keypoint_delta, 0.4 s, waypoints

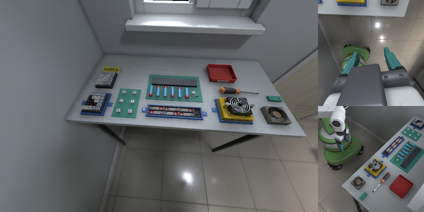R 426 211 34, 0 100 0, 99 0 14, 75. Base. Camera 441, 0 85 52, 100 0 0

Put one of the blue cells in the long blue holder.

R386546580517499458481500545 B500500500
